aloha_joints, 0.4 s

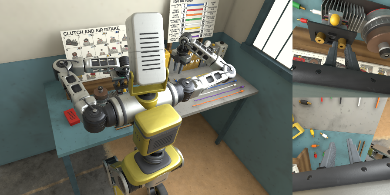R joints 99 91 -71 125 -73 113 -67, 284 -374 976, 0 0 -100, -97 -26 0, 27. L joints 99 12 -89 115 -104 93 99, 381 -25 914, 41 -3 -91, 6 100 0, 18. Torso joints 306. Base. Camera -481 362 1696, 60 -42 -68, -49 -87 10
[1.727, 0.213, -1.549, 2.009, -1.824, 1.621, 1.727, 0.16, 1.733, 1.584, -1.244, 2.181, -1.275, 1.967, -1.177, 0.24, 0.306, 0.000, 0.000, 0.000]

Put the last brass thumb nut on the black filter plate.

[1.727, 0.213, -1.550, 2.009, -1.824, 1.620, 1.727, 0.30, 1.734, 1.584, -1.244, 2.180, -1.275, 1.968, -1.177, 0.24, 0.306, 0.000, 0.000, 0.000]
